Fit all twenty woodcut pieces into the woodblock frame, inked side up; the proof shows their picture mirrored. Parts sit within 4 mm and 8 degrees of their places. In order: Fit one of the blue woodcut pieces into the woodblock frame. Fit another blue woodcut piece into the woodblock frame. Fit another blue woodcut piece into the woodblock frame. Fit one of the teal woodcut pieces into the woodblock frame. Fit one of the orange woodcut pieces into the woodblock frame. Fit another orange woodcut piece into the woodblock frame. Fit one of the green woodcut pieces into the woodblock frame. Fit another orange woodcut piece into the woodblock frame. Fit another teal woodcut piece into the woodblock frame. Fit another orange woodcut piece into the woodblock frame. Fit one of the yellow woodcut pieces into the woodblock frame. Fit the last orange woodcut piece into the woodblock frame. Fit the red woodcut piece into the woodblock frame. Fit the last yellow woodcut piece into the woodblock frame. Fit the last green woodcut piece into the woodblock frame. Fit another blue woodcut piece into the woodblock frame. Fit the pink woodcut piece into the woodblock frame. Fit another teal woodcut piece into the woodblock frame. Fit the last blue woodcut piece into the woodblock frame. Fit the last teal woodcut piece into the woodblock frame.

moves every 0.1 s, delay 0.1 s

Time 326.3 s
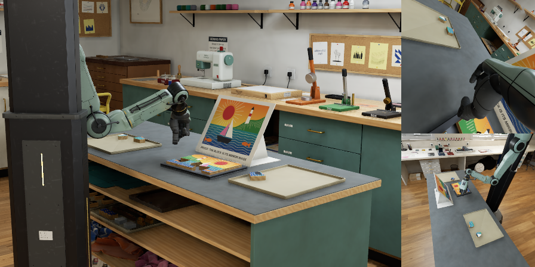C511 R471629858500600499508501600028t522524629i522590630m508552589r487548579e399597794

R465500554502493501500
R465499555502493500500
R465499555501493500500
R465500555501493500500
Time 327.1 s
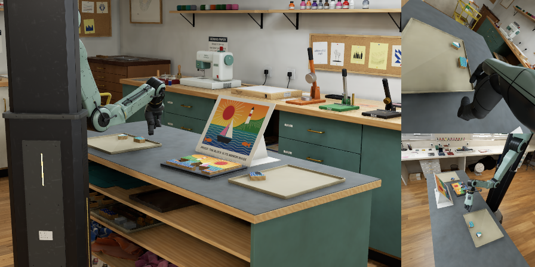C511 R439629905500600499487501599028t522524629i522590630m508552589r487548579e396594812

R465500555501493500500
R465499555501493500500
R465500555501494500500
R465503555502494500500
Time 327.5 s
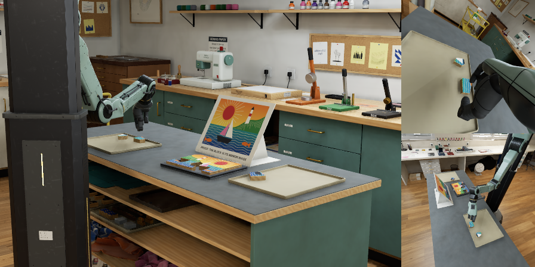C511 R423629929500600499476501597028t522524629i522590630m508552589r487548579e396588827

R467507552502493500500
R473512544502494500500
R480514534502496500500
R487513522
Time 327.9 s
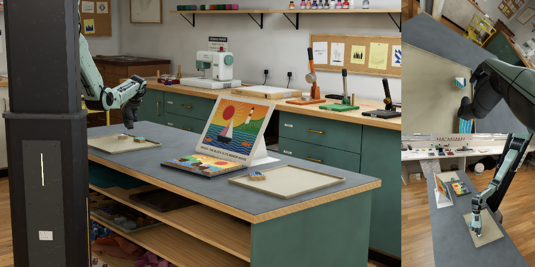C511 R408632951500600499467501594028t522524629i522590630m508552589r487548579e394578844

R493510512501499500500
R498505505
R501501502
hold
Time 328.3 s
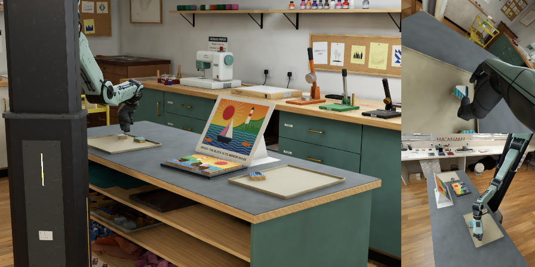C511 R404637958500600499465501594028t522524629i522590630m508552589r487548579e394573850

hold
hold
hold
hold
R500504500
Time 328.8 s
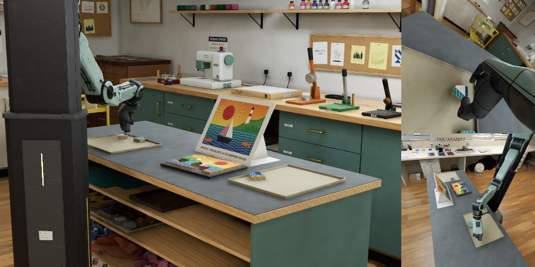C511 R404637958500600500465500594028t522524629i522590630m508552589r487548579e394574849

R500509500
R500511500
R500509500
R500506500
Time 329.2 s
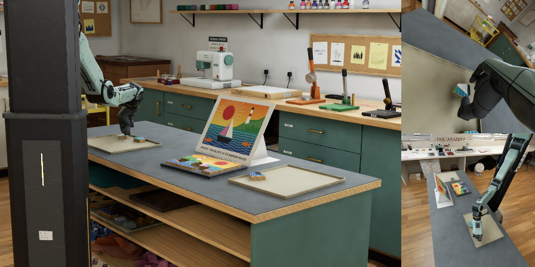C511 R404641958500600500465500594028t522524629i522590630m508552589r487548579e394573850

R500504500
hold
hold
hold
hold
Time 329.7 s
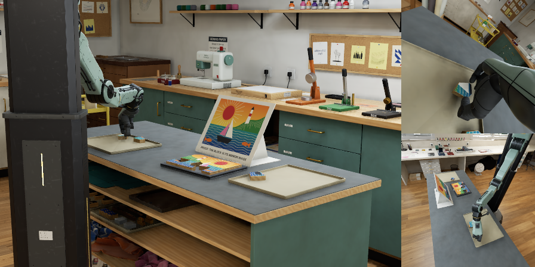C511 R404642958500600500465500594028t522524629i522590630m508552589r487548579e394573850

Rt500504499i500497500
Rt500506499i501495500
Rt500505500
Rt500503500i501495500
Rt500499500i500499500
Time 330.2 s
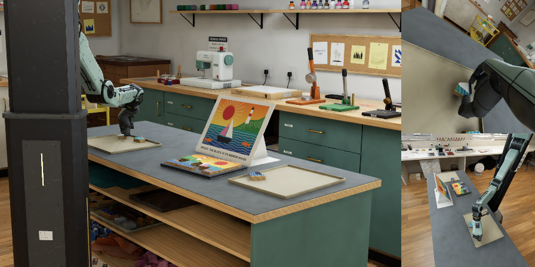C511 R404642958500600500465500594022t522528629i523586630m508552589r487548579e394573850

Rt500502499i500496499m500500498r500500498
Rt500505498i500494498m500500496r500500496
Rt501506498i501494498
Rt501508498i501492498m500500496r500500496
Rm500500496r500500497
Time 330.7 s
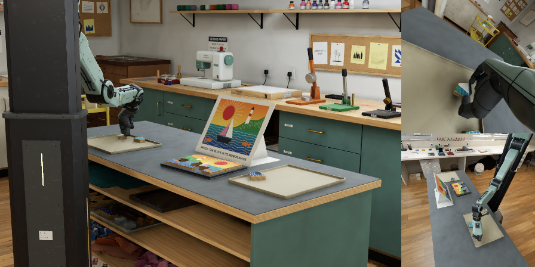C511 R404642958500600500465500594022t522527629i522585630m508553586r487549576e394573850

Rm500500496r500500497
Rm500500496r500501497
hold
R500499500m500500496r500501497
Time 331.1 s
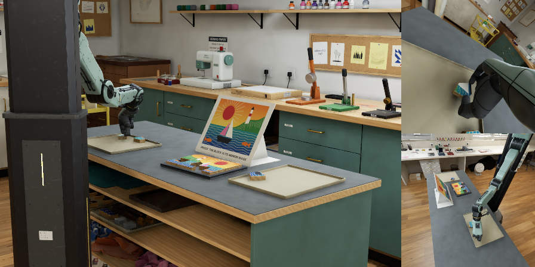C511 R404642958500600500465500594022t522527629i522585631m508553581r487549572e394573850

R500496500
R500490500m500501497r500501497
R500484500
R501482498500501500500
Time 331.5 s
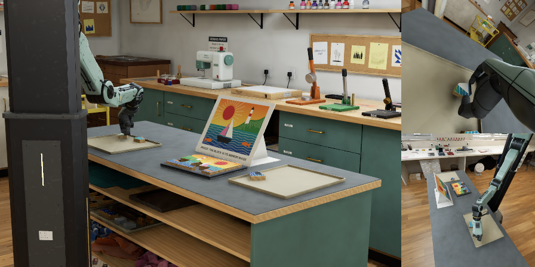C511 R404640958500600500465500594022t523527629i522585631m508553577r487550569e394573850

R503482494500504500500m500501499r500501499
R508484486500508500500
R513487477500513500500
R518491468500518500500
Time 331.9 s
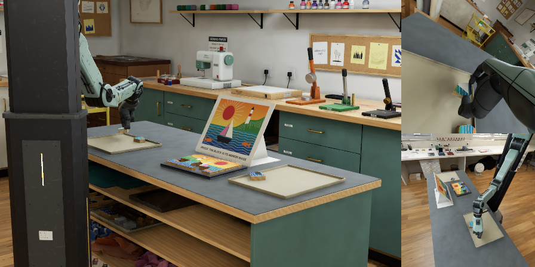C511 R406632955500600500471500596023t523527629i522585631m508554576r487551567e393577845

R522495462499523500500
R525498457499526500500
R527500453499527500500
R528501451499528500500
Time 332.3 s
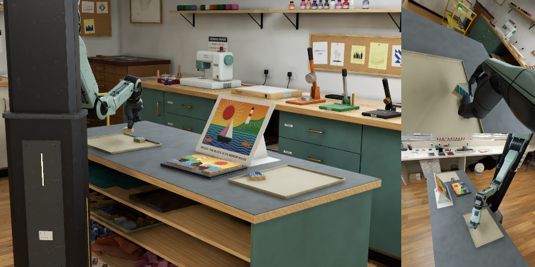C511 R416629939500600501504499600023t523527629i522585631m508554576r487551567e390589829

R529501450499529500500
R529501451499530500500
R529501451499530500500
R529501451499529499500
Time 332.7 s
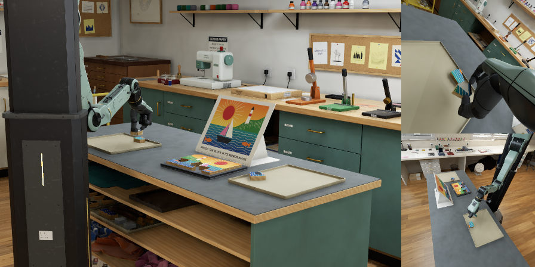C511 R428629917499600501546499589023t523527629i522585631m508554576r487551567e386596812

R529501450498529499500
R529501450498529500500
R529501451499530500500
R529501451499530499500
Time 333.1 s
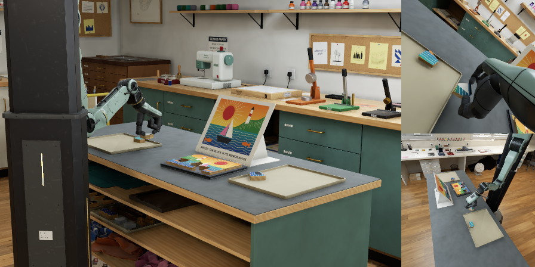C511 R441629895499600501580500560023t523527629i522585631m508554576r487551567e382599801

R529501450498529500500
R529500450498529500500
R529500451498530500500
R529501451498530500500
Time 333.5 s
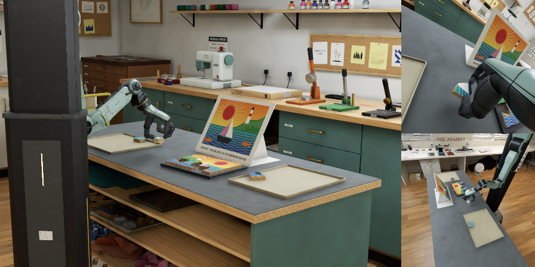C511 R454629874499600501598501520023t523527629i522585631m508554576r487551567e381600795

R530501451499529499500
R530501450499529499500
R529500450498530500500
R529500450498530500500
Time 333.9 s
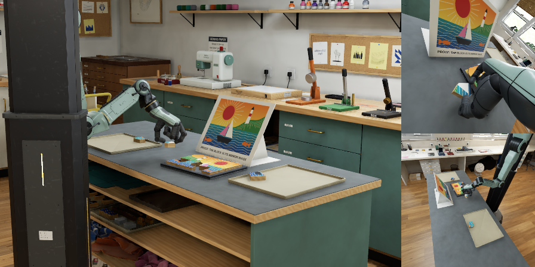C511 R467629852499600502597501475023t523527629i522585631m508554576r487551567e382600794

R529501451498530500500
R530501451499529500500
R530503450499529500500
R528506452498528500500
